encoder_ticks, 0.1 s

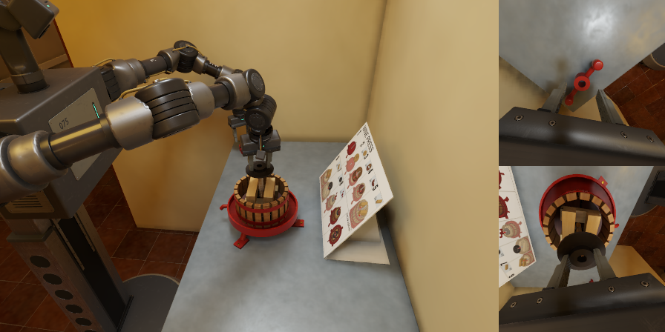R joints 105 -12 -113 55 -62 35 -119, 585 90 250, -6 24 -97, -97 -25 0, 43. L joints 94 61 -126 75 -59 10 -138, 486 588 72, 0 0 -100, -89 -45 0, 56. Torso joints 747. Base. Camera 619 -685 783, -7 82 -57, 100 4 -7
3244,1909,757,2678,1340,2446,692,43,3118,2744,619,2897,1373,2161,481,56,747,0,0,2048

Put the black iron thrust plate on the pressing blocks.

3238,1912,756,2683,1343,2439,692,33,3118,2744,619,2898,1373,2160,482,56,747,0,0,2048
